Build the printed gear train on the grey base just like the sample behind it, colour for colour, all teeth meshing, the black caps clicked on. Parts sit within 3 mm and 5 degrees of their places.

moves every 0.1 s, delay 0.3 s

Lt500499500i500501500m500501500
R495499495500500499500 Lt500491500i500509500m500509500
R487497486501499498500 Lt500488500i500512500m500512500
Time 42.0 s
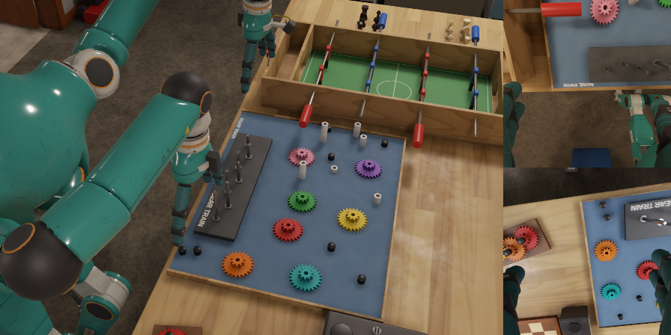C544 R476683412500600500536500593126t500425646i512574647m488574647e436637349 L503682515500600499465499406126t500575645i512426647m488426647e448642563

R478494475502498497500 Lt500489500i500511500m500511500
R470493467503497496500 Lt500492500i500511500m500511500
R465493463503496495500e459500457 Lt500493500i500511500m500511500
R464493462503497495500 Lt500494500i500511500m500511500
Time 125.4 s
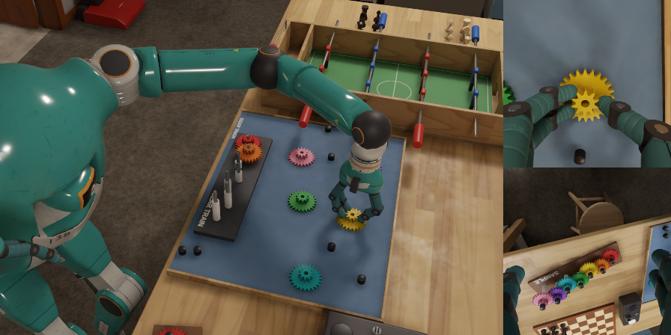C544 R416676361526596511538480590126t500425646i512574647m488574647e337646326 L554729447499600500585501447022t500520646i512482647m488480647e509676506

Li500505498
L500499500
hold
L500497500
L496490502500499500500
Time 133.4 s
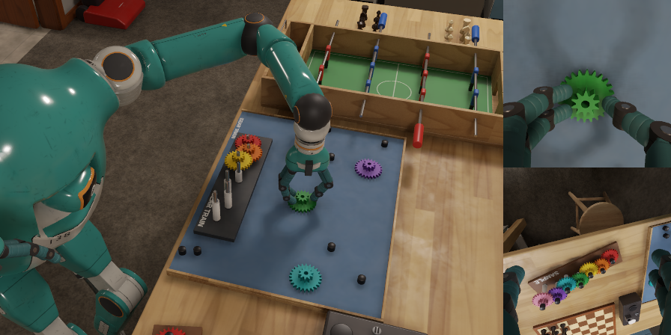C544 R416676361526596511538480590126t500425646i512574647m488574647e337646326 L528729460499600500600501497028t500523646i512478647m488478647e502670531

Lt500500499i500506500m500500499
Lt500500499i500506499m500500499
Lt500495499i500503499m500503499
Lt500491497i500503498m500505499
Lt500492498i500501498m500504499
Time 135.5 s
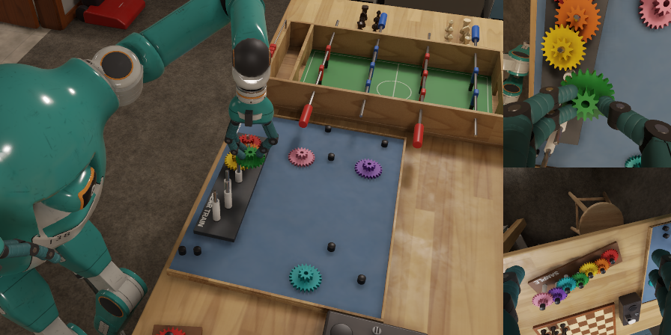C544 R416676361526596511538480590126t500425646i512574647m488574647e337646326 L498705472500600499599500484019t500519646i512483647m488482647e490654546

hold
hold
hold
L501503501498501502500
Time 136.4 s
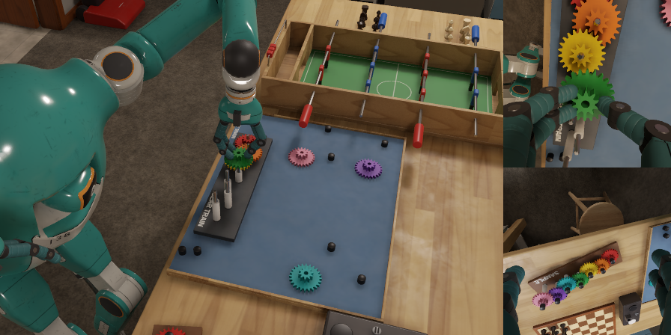C544 R416676361526596511538480590126t500425646i512574647m488574647e337646326 L493709474496600497598503482019t500519646i512483647m488482647e485652550

L500514500
L500508500
L500506500
L500505500
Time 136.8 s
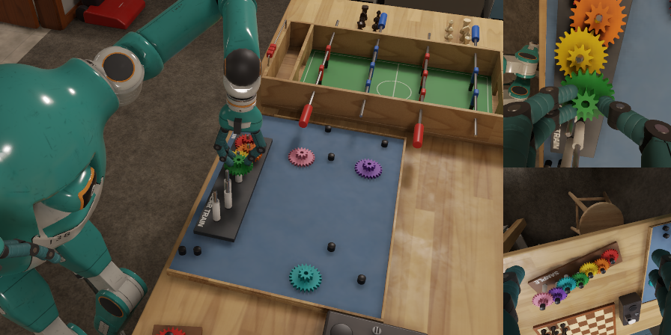C544 R416676361526596511538480590126t500425646i512574647m488574647e337646326 L493715474496600497598503482019t500519646i512483647m488482647e486653550

hold
hold
hold
Lt500497499i500503499m500503499
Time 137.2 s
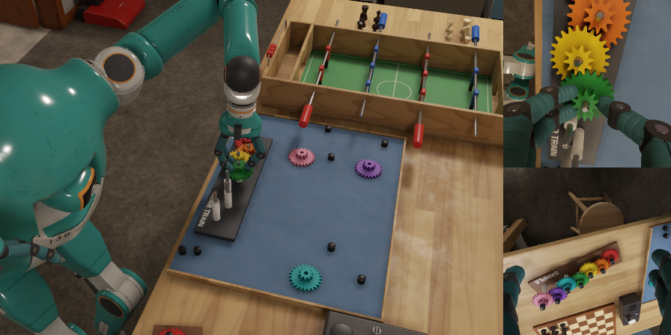C544 R416676361526596511538480590126t500425646i512574647m488574647e337646326 L493718474496600497598503482019t500519646i512483647m488482647e486653550

Lt500499500i500501500m500501500
Lt500502500i500498500m500498500
Lt500503500i500497500m500497500
Lt500504500i500496500m500496500
Lt500505500i500494500m500494500
Lt500503500i500496500m500496500
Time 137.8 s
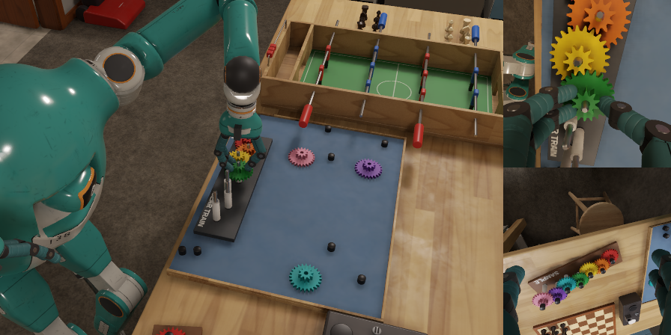C544 R416676361526596511538480590126t500425646i512574647m488574647e337646326 L493718474496600497598503482022t500520646i512481647m488481647e486653550

hold
hold
hold
L500494499t500501500i500499500m500499500
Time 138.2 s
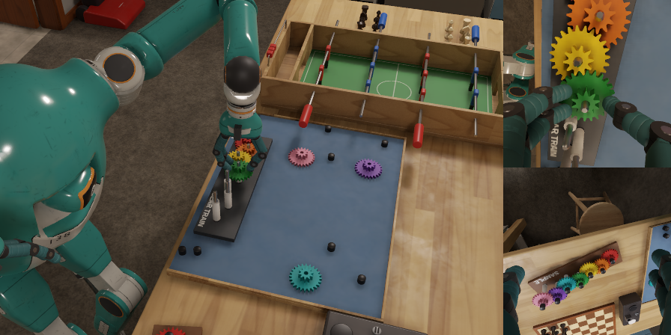C544 R416676361526596511538480590126t500425646i512574647m488574647e337646326 L493718474496600497598503482032t500525646i512476647m488476647e486653550

L501484498
L505477490
L513475476500501500500e524510477
L519482464
L522496458501501499500
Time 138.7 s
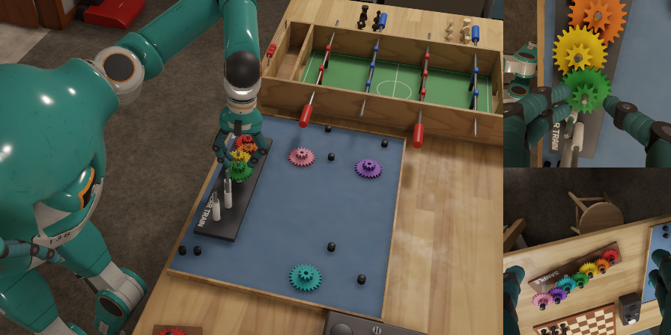C544 R416675361526596511538480590126t500425646i512574647m488574647e337646326 L494713473496600497598503482033t500525646i512475647m488475647e486653550

L524507455
L524510454
L524510454500501499500
L524511455
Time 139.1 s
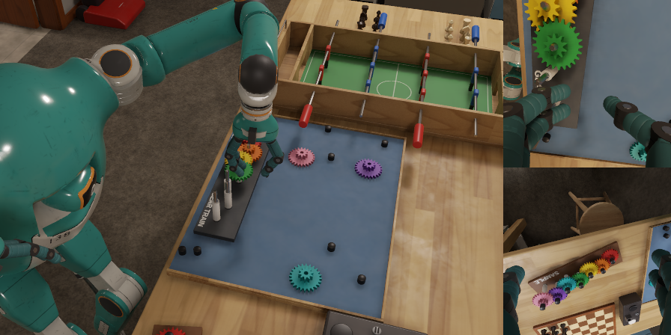C544 R416676361526596511538480590126t500425646i512574647m488574647e337646326 L502708457496600498598503480033t500526646i512475647m488475647e499660535

L524512455500501498500e511509455
L524513455
L524514455500501499500
L523515456500501499500
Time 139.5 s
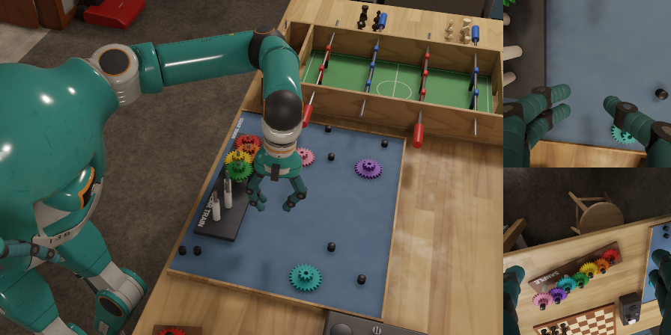C544 R416676361526596511538480590126t500425646i512574647m488574647e337646326 L512713437497600498598503479033t500526646i512475647m488475647e508669514

L520515462
L516513472500500498500
L511510482
L506506489
